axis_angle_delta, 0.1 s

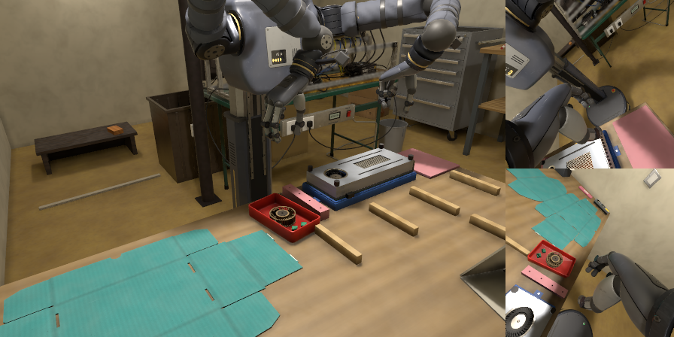R 394 -194 168, 0 1 -100, 2 -100 -1, 50, tips 15 15 124, 24 79 125, 6 79 125, -10 40 66, -21 39 60. L 403 182 168, 0 0 -100, 100 0 0, 50, tips 15 -14 125, 23 -79 125, 7 -79 125, -10 -41 66, -21 -39 60. Base. Camera 1061 -686 468, -78 46 -43, 53 85 -4

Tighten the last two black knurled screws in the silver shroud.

right position: -0.1 0.1 0.0; rotation: -0.58 -0.10 0.81 0.1; gripper: 5.0; thumb: -0.1 0.0 0.0; index: 0.0 0.0 -0.1; middle: 0.0 0.0 0.0; ring: 0.0 0.0 -0.1; little: -0.1 0.0 0.0
left position: -0.1 0.1 0.0; rotation: -0.07 -0.37 -0.93 0.1; gripper: 5.1; thumb: 0.0 0.0 0.0; index: 0.0 0.1 0.0; middle: 0.0 0.0 0.0; little: 0.0 0.0 0.0
base: 0.0 0.0 0.0
